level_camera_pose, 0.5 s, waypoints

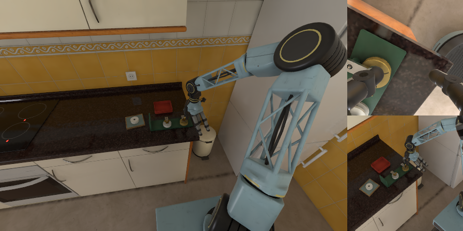R 120 695 666, 0 100 0, 56 0 -83, 67, tips 0 -44 175, 30 124 157, 0 46 178, -30 122 159. Camera 764, 0 69 72, 100 0 0
R530674417500600500556500417067t500500500i500500500m500500500r500500500

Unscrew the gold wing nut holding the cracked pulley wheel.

R523674420500600501556501417074t500494501r500502498
